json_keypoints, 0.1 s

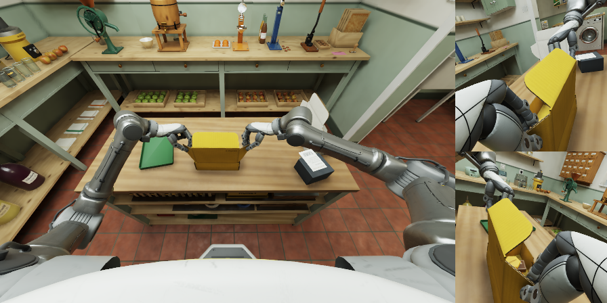R 548 -82 968, -17 34 -92, 66 73 14, 0, tips 17 41 134, 20 57 135, 5 56 134, -12 54 131. L 542 172 969, -16 -35 -92, -70 70 -15, 0, tips 17 -41 134, 26 -57 135, 7 -55 133, -11 -47 61. Base. Head 0 52. Camera 128 0 1475, 61 0 -79, 0 -100 0
{"right": {"points": [569.0, -122.2, 1079.2, 541.7, -88.9, 966.7, 554.9, -74.2, 969.6], "thumb": [17.1, 41.4, 133.7], "index": [19.6, 57.3, 135.0], "middle": [4.8, 55.6, 133.9], "ring": [-11.8, 53.8, 130.8]}, "left": {"points": [561.1, 213.8, 1079.4, 534.8, 178.7, 967.3, 548.8, 164.6, 970.2], "thumb": [16.9, -40.5, 133.8], "index": [25.6, -57.1, 134.8], "middle": [7.4, -54.9, 133.4], "ring": [-10.8, -46.5, 60.5]}, "base": [0.0, 0.0, 0.000], "head": [0.001, 0.909]}

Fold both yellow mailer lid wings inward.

{"right": {"points": [570.5, -121.9, 1078.0, 542.8, -89.0, 965.5, 556.0, -74.3, 968.3], "thumb": [17.3, 41.8, 133.2], "index": [18.4, 57.4, 134.5], "middle": [4.6, 57.0, 134.2], "ring": [-11.8, 55.8, 130.8]}, "left": {"points": [562.5, 214.7, 1078.6, 536.0, 179.8, 966.4, 550.0, 165.7, 969.3], "thumb": [16.9, -40.5, 132.8], "index": [26.0, -57.7, 133.6], "middle": [7.8, -55.4, 133.1], "ring": [-10.8, -46.6, 60.5]}, "base": [0.1, 0.0, 0.000], "head": [0.000, 0.906]}
